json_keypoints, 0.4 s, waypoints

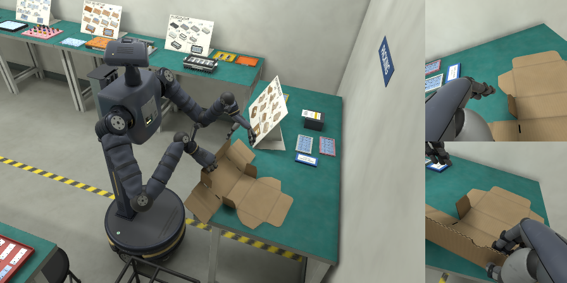R 447 -31 927, 5 37 -93, 99 -12 0, 7, tips 15 37 123, 21 58 125, 4 59 125, -12 59 122, -28 61 109. L 549 122 990, 0 -35 -94, -99 -12 5, 96, tips 15 16 121, 21 -106 124, 4 -110 123, -12 -111 119, -29 -109 99. Base. Camera 773 -1026 1956, -23 73 -65, 94 34 5
{"right": {"points": [441.6, -75.2, 1038.0, 434.0, -29.3, 926.5, 460.5, -32.6, 926.6], "thumb": [15.5, 36.6, 123.3], "index": [21.0, 57.5, 124.8], "middle": [4.3, 59.1, 124.9], "ring": [-12.4, 58.7, 122.1], "little": [-27.6, 61.2, 108.8]}, "left": {"points": [548.9, 164.2, 1102.9, 491.1, 115.1, 993.3, 606.1, 129.4, 987.6], "thumb": [14.8, 15.9, 121.1], "index": [20.7, -105.7, 124.1], "middle": [3.9, -110.3, 122.9], "ring": [-12.4, -111.2, 119.4], "little": [-28.6, -108.7, 99.1]}, "base": [0.0, 0.0, 0.000]}

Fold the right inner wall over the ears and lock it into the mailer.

{"right": {"points": [441.6, -75.1, 1038.1, 437.3, -29.6, 926.7, 457.2, -32.1, 926.7], "thumb": [17.8, 60.3, 113.2], "index": [20.2, 44.2, 119.3], "middle": [4.3, 51.8, 122.1], "ring": [-12.4, 54.4, 122.1], "little": [-27.5, 55.7, 108.8]}, "left": {"points": [549.0, 164.3, 1102.8, 491.1, 115.1, 993.2, 606.1, 129.4, 987.6], "thumb": [14.9, 15.8, 121.2], "index": [21.4, -109.4, 121.9], "middle": [3.9, -110.2, 122.9], "ring": [-12.3, -110.4, 119.2]}}
